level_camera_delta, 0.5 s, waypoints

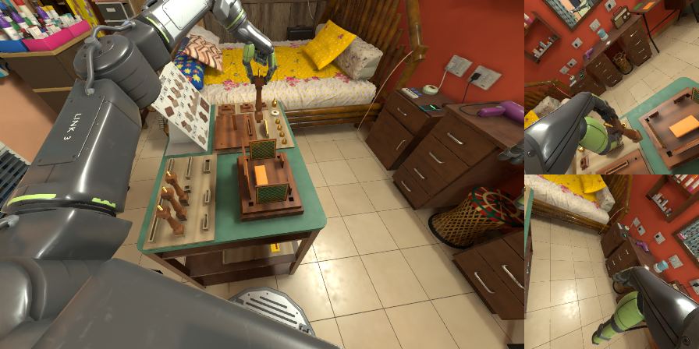R 424 235 191, 0 100 0, 55 0 84, 96, tips 15 -12 123, 21 106 124, 4 106 125, -13 107 122, -28 104 102. L -8 235 569, -1 100 0, -99 -1 -13, 20, tips 15 -27 124, 23 -63 125, 6 -63 125, -10 -43 56, -22 -42 51. Base. Head 18 50. Camera 1353, 0 77 64, 100 0 0

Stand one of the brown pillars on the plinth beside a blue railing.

R501500500500500500500 L582537491501500500485t503474491i498514495m500512495r500500500l501501500 B500500500
